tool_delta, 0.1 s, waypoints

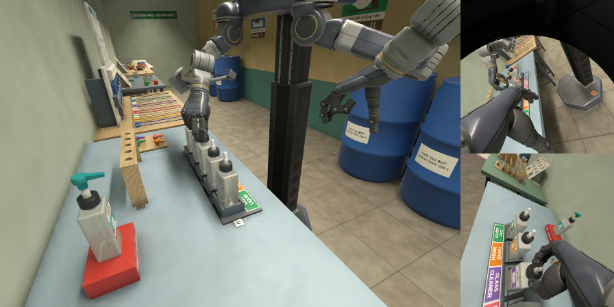R -99 266 638, 1 100 0, -18 0 -98, 27, tips 15 26 124, 24 67 125, 6 68 125, -10 43 56, -22 42 51. L 275 185 487, 1 100 0, 62 0 -79, 94, tips 15 8 124, 24 -101 125, 6 -101 125, -10 -40 66, -21 -39 60. Base. Camera 1222, -2 46 89, 100 5 0

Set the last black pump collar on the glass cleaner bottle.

R500500501500499530485t503515496i499492498m500492497r500500500l500500500 L500501500500499501499t500500500i500500500m500500500r500499500l500500500 B500500500
